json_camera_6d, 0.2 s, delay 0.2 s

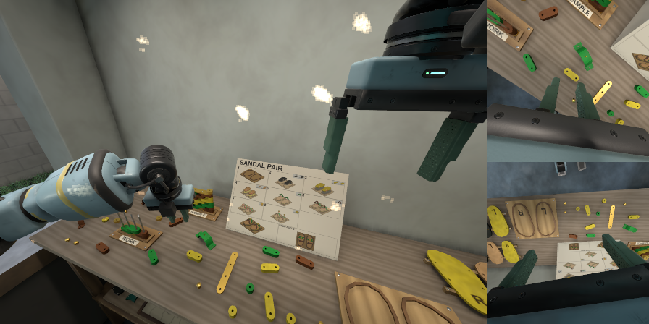R 178 5 214, 0 90 43, -99 -7 15, 110. L -191 167 486, -3 76 65, 100 -2 8, 28. Base. Camera 548, 0 -90 -43
{"right": {"position": [0.178, 0.005, 0.214], "rotation": [-0.163, 0.421, -0.892, -0.987, -0.070, 0.147], "gripper": 0.110}, "left": {"position": [-0.191, 0.167, 0.486], "rotation": [-0.073, -0.646, 0.760, 0.997, -0.021, 0.077], "gripper": 0.028}, "base": [0.000, 0.000, 0.000]}

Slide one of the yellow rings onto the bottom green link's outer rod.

{"right": {"position": [0.176, 0.005, 0.215], "rotation": [-0.163, 0.421, -0.892, -0.987, -0.068, 0.148], "gripper": 0.110}, "left": {"position": [-0.193, 0.167, 0.486], "rotation": [-0.073, -0.645, 0.760, 0.997, -0.022, 0.077], "gripper": 0.029}, "base": [0.005, -0.020, 0.019]}
